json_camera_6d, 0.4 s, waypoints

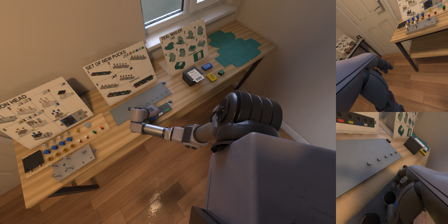R -114 21 932, -2 46 89, 63 -69 37, 19, tips 12 23 108, 23 69 109, 5 45 63, -12 43 56, -28 39 51. L -233 591 462, 0 45 89, 97 22 -11, 96, tips 15 12 123, 26 -105 124, 5 -106 125, -16 -106 122, -40 -102 103. Base. Camera 865, 0 -45 -89
{"right": {"position": [-0.114, 0.021, 0.932], "rotation": [-0.780, -0.562, 0.276, 0.626, -0.689, 0.365], "gripper": 0.019, "thumb": [0.012, 0.023, 0.108], "index": [0.023, 0.069, 0.109], "middle": [0.005, 0.045, 0.063], "ring": [-0.012, 0.043, 0.056], "little": [-0.028, 0.039, 0.051]}, "left": {"position": [-0.233, 0.591, 0.462], "rotation": [0.250, -0.866, 0.433, 0.968, 0.224, -0.112], "gripper": 0.096, "thumb": [0.015, 0.012, 0.123], "index": [0.026, -0.105, 0.124], "middle": [0.005, -0.106, 0.125], "ring": [-0.016, -0.106, 0.122], "little": [-0.040, -0.102, 0.103]}, "base": [0.000, 0.000, 0.000]}

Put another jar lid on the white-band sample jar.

{"right": {"position": [-0.080, -0.079, 0.967], "rotation": [-0.958, -0.277, 0.069, 0.275, -0.826, 0.492], "gripper": 0.018, "thumb": [0.015, 0.023, 0.108], "index": [0.024, 0.069, 0.109], "middle": [0.005, 0.044, 0.074], "ring": [-0.012, 0.041, 0.066], "little": [-0.027, 0.037, 0.059]}, "left": {"position": [-0.233, 0.591, 0.463], "rotation": [0.250, -0.866, 0.432, 0.968, 0.224, -0.112], "gripper": 0.096, "thumb": [0.015, 0.012, 0.123], "index": [0.026, -0.105, 0.124], "middle": [0.005, -0.106, 0.125], "ring": [-0.016, -0.106, 0.122], "little": [-0.040, -0.102, 0.103]}, "base": [0.000, 0.000, 0.000]}
